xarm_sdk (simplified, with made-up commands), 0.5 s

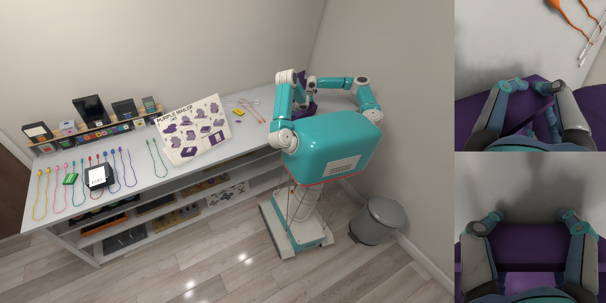R 523 -195 16, 1 -4 -100, -92 39 -3, 108, tips 0 -60 123, 61 0 123, 0 61 123, -62 0 123. L 472 10 39, 57 20 -80, 25 88 40, 31, tips 0 13 121, 13 0 122, 0 -31 122, -23 0 122. Base. Camera -615 736 973, 66 -19 -73, -28 -96 0
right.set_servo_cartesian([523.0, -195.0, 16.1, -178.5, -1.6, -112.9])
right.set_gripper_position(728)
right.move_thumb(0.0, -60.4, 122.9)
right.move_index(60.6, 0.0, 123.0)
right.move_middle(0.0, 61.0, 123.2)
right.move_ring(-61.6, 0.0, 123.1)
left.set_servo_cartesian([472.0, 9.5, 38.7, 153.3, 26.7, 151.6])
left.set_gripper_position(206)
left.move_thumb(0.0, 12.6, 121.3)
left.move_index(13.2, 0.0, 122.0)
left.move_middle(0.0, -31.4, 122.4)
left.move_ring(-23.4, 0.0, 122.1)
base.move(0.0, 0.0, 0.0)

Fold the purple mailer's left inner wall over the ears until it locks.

right.set_servo_cartesian([521.6, -195.4, 1.3, -177.0, -2.9, -113.2])
right.set_gripper_position(730)
right.move_thumb(0.0, -60.3, 123.9)
right.move_index(59.8, 0.0, 123.9)
right.move_middle(0.0, 61.1, 124.9)
right.move_ring(-58.6, 0.0, 123.9)
left.set_servo_cartesian([471.1, 9.3, 36.8, 153.3, 26.1, 151.4])
left.set_gripper_position(0)
left.move_thumb(0.0, -3.4, 112.3)
left.move_index(-12.0, 1.0, 105.1)
left.move_middle(0.0, -12.8, 116.9)
left.move_ring(2.1, 1.0, 108.6)
